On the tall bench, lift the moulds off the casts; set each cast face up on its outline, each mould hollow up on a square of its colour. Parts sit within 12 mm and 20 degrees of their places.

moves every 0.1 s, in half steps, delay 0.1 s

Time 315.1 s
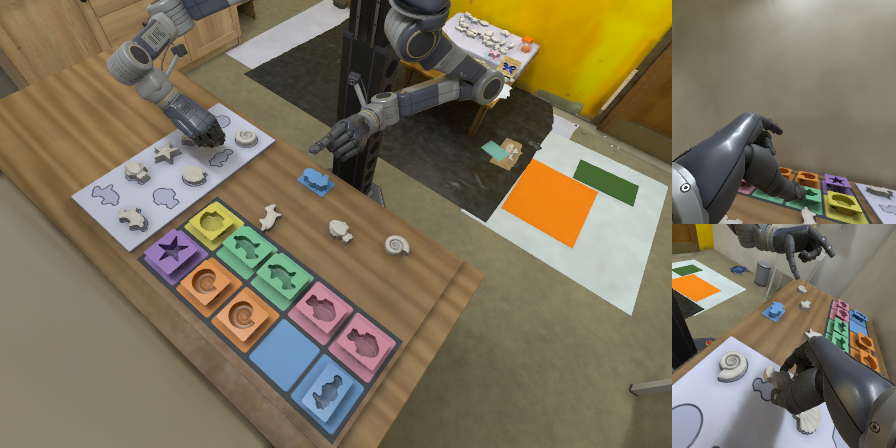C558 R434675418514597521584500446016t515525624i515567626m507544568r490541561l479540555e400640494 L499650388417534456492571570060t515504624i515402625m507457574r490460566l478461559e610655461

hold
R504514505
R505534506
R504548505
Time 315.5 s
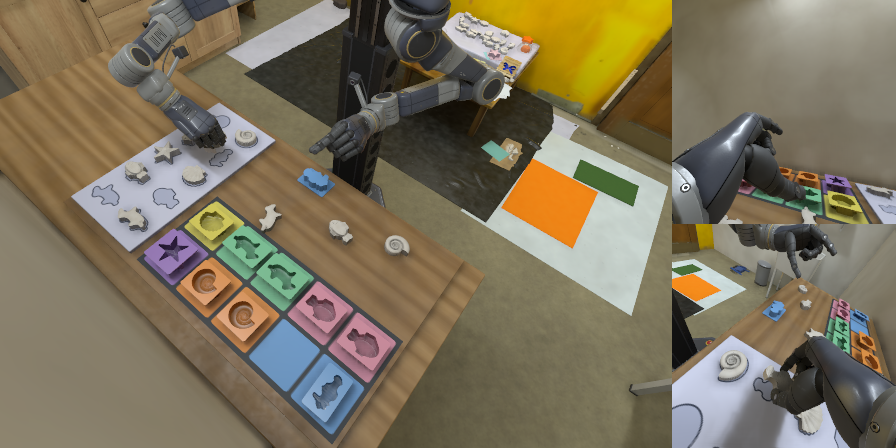C558 R434679419514597521584500446016t515525624i515567626m507544568r490541561l479540555e401642495 L499650388417534456492571570060t515504624i515402625m507457574r490460566l478461559e610655461

R502554503
R501546502
R501532502
R501518502e500500503
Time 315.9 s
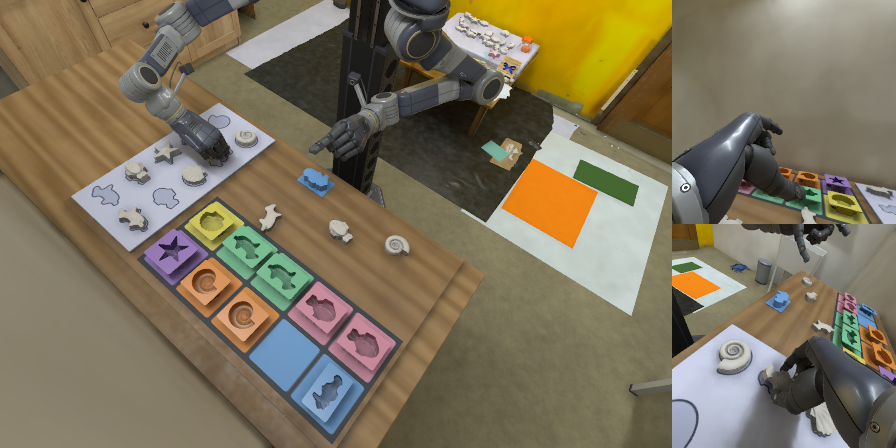C558 R434688419514597521584500446016t515525624i515567626m507544568r490541561l479540555e403647495 L499650388417534456492571570060t515504624i515402625m507457574r490460566l478461559e610655461

R501506502e498496501
hold
R501500502
hold
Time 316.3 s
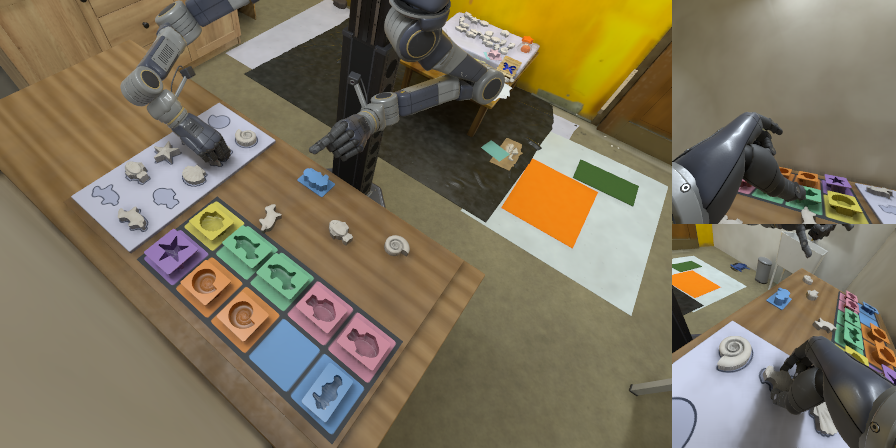C558 R434689419514597521584500446016t515525624i515567626m507544568r490541561l479540555e403647496 L499650388417534456492571570060t515504624i515402625m507457574r490460566l478461559e610655461

hold
R501500502i501497499
Rt500501500i500499500
R501500502t500499500i500501500
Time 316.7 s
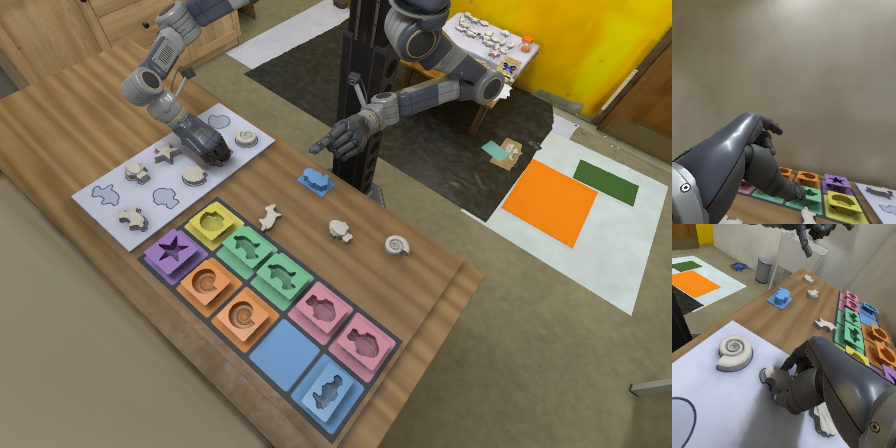C558 R434690419514597521584500446016t515525624i515567625m507544568r490541561l479540555e403647496 L499650388417534456492571570060t515504624i515402625m507457574r490460566l478461559e610655461

R501500502t500497500i500502500
Rt500496500i500503500
Rt500495500i500504500
Rt500493500i500509500m500500502r500500502l500500502
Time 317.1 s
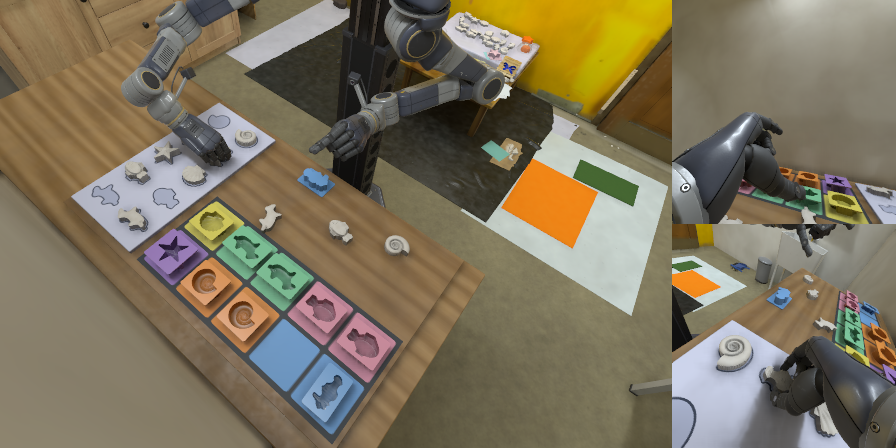C558 R434690419514597521584500446022t515521624i515570626m507544568r490541561l479540555e403647496 L499650388417534456492571570060t515504624i515402625m507457574r490460566l478461559e610655461

Rm500499504l500499503
Rm500499505
R501498502r500500502l501499503 L503500500502500499500
R501490502 L511502494505500491500
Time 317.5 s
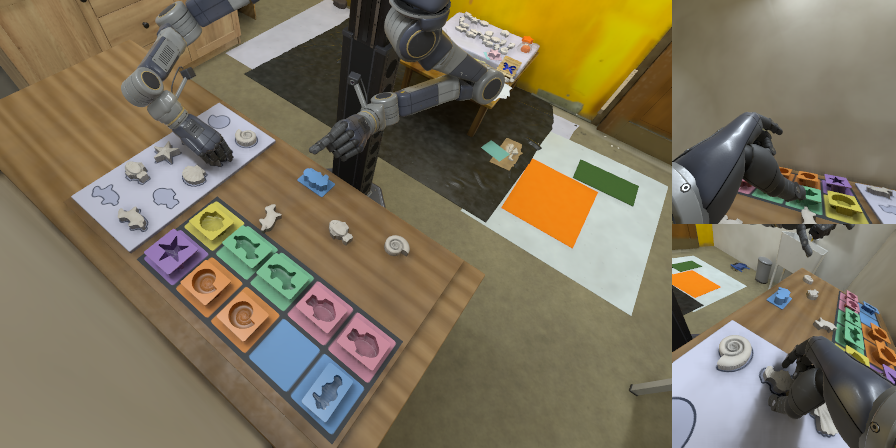C558 R434690419514597521584500446030t515515624i515578626m507543573r490541563l478539558e403647496 L499651388417535456492570571060t515504624i515402625m507457574r490460566l478461559e610655461

R501480502r500500502 L517502486508500484500
R501472502 L525502483510500480500e502490516
R501464502m500501501r500499501 L528504481511500479500e531470468
R506462501500504500500r500499501 L533508477513500477500e551448429
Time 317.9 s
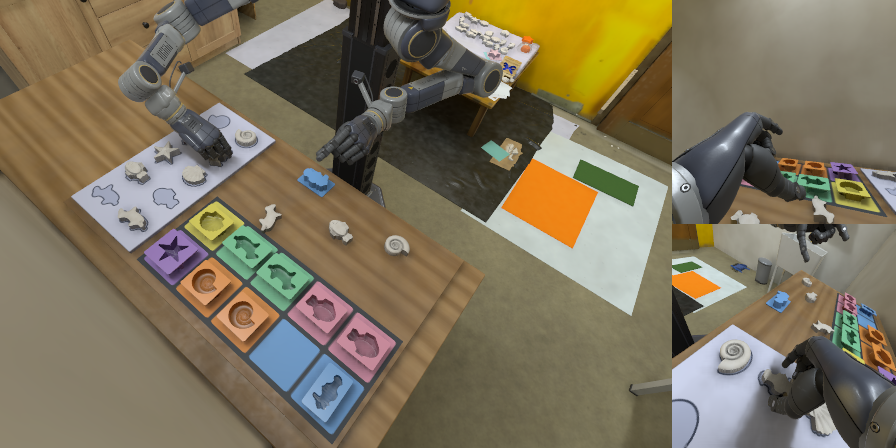C558 R434684419514597521584500446031t515515624i515578626m507543574r490541565l479539559e402645495 L504652384423549459502566575060t515504624i515402625m507457574r490460566l478461559e612651462

R516464498502512499500 L541512468515500473500e554428419
R525468493502518496500t501497500i500503500 L543512464515498473500e540434441
R531478494502520496500 L536510469513498477500e515468478
R533488494502520496500t500498500 L533508474511498481500e501498502
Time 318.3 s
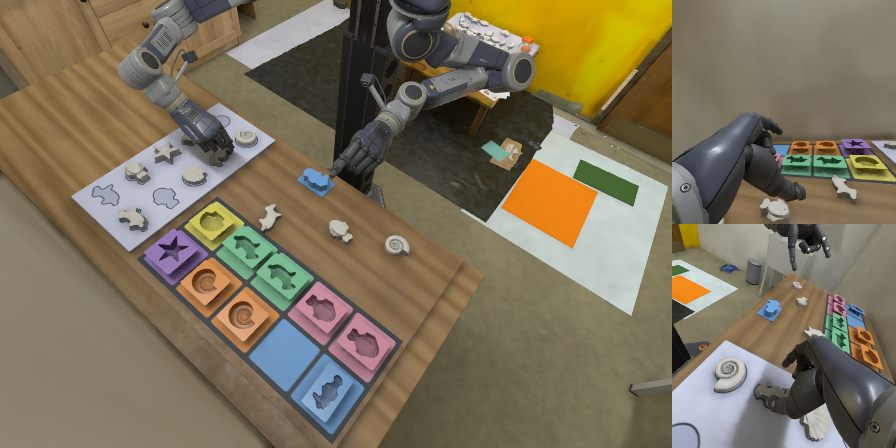C558 R439678417518596520577499437034t515513624i515580626m507544574r490540566l479539559e401644496 L513655377434567465513556582060t515504624i515402625m507457574r490460566l478461559e620639451

R538492493502520496500 L533508477511498481500e497510505
R547496488502522493500 L535510473511500479500e496512495
R557502485502526493500 L536512469513500477500e496512482
R566506484503528495500 L540512466516500475500e499510470
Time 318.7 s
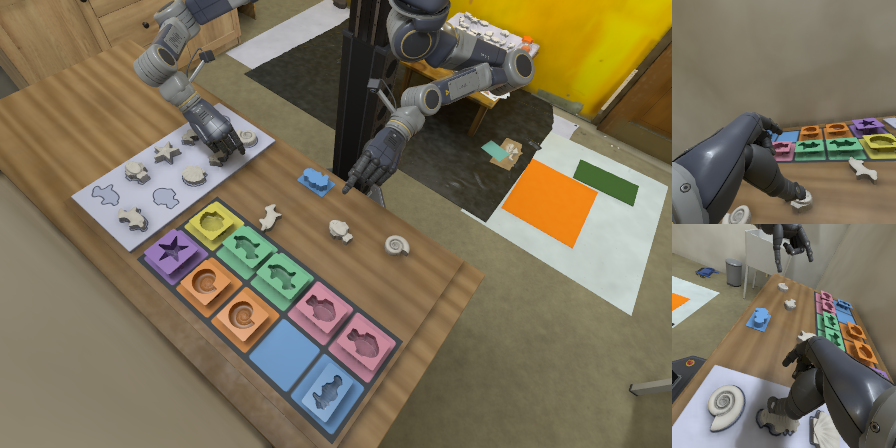C558 R449677415525595518565497424035t515513624i515581626m507544574r490540566l479539559e402647497 L521658371446579470521547586060t515504624i515402625m507457574r490460566l478461559e620641450

R573506483503530495500 L543514464516500472500e498508458
R580506482504532492500 L546514461516502469500e499508450
R580506482504534492500 L547514460516500469500e497508444
R579506481502536493500 L547516460516500469500e494504441
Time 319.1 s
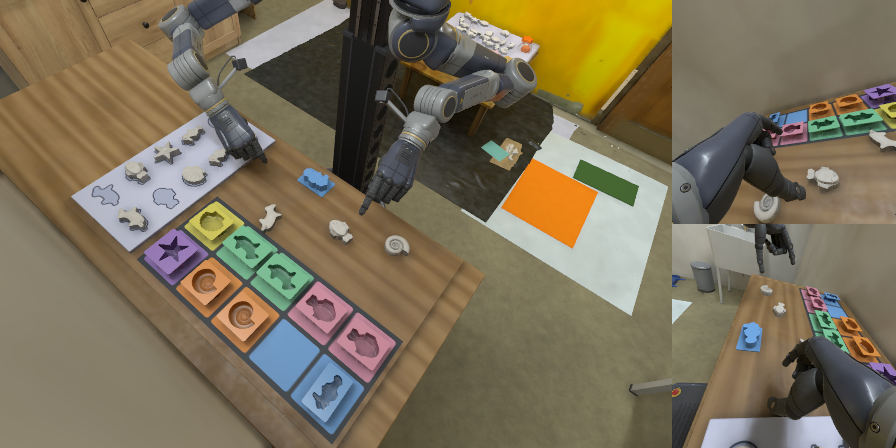C558 R466679410534593515545498411035t515513624i515581626m507544574r490540566l479539559e405650494 L531661362465592481530530591060t515504624i515402625m507457574r490460566l478461559e620642440

R579506481502534493500 L549516459516500469500e490506439
R580506482504534492500 L545514460516500469500e488506436
R580504482504534492500 L540512463516500469500e482506432
R576504483504534492500 L532510472515500470500e480504436
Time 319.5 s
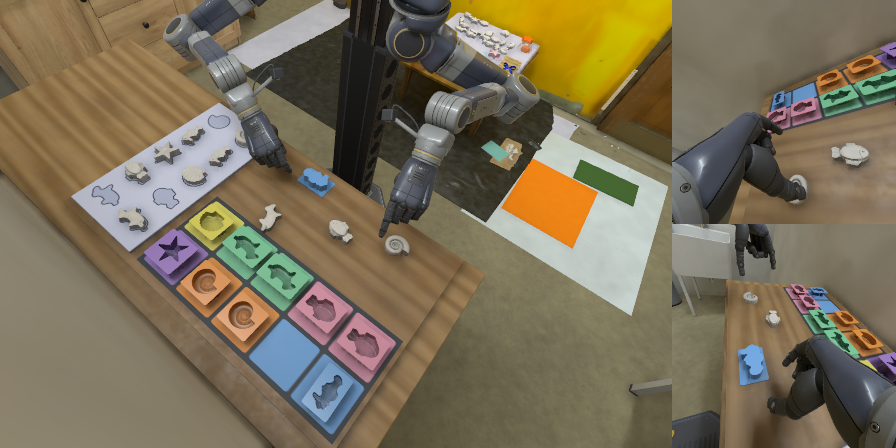C558 R484680405541591507521498402035t515513624i515581626m507544574r490540566l479539559e409653487 L542665353487599494535510593060t515504624i515402625m507457574r490460566l478461559e617643426

R567504485504534492500 L522508480511500476500e483502447
R555504489502532493500 L514504489506500482500e485500461
R539502495501528494500
R523500497501520494500
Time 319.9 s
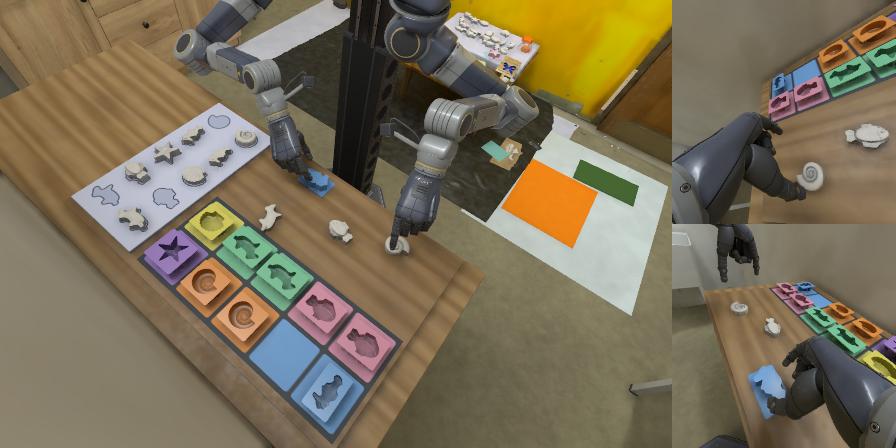C558 R497681402547588499498500400035t515513624i515581626m507544574r490540566l479539559e417659480 L546666350500600500536500593060t515504624i515402625m507457574r490460566l478461559e614644419

R510500500 L500498503
hold
hold
hold
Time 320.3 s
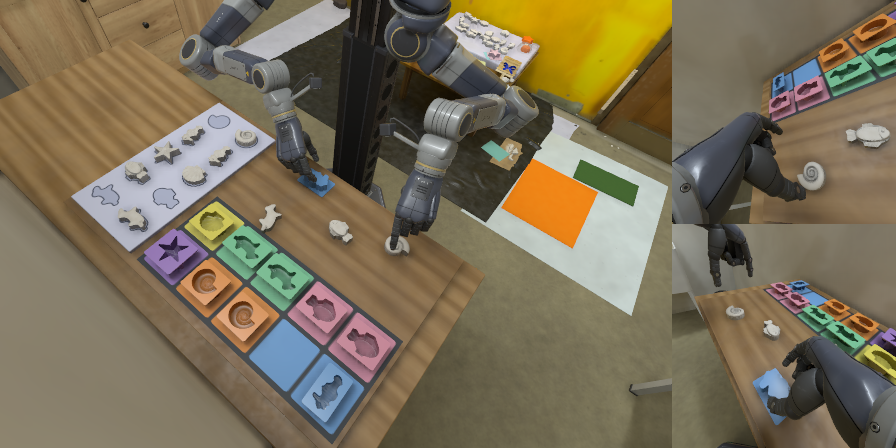C558 R498681401548588498494500400035t515513624i515581626m507544574r490540566l479539559e418660479 L546666350500600500535500594060t515504624i515402625m507457574r490460566l478461559e614644419

hold
hold
R498498504
R498500504
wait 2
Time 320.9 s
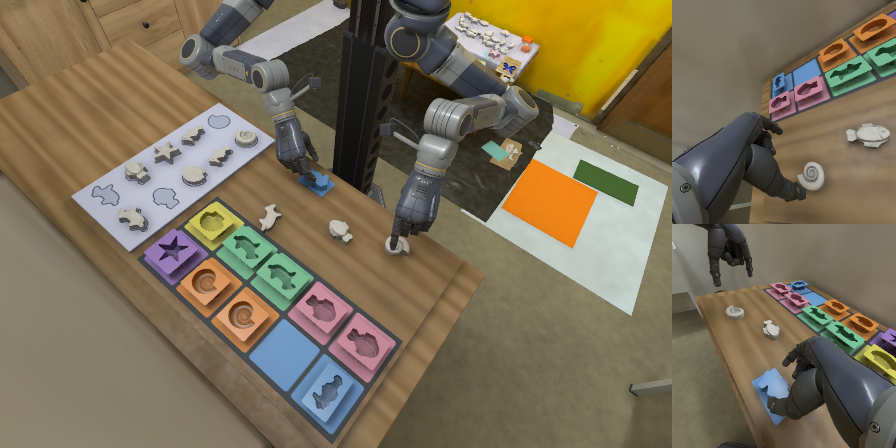C558 R498681402548588498495500400035t515513624i515581626m507544574r490540566l479539559e418660479 L546666350500600500535500594060t515504624i515402625m507457574r490460566l478461559e614643419

hold
R500510503
R500522503
R500534503
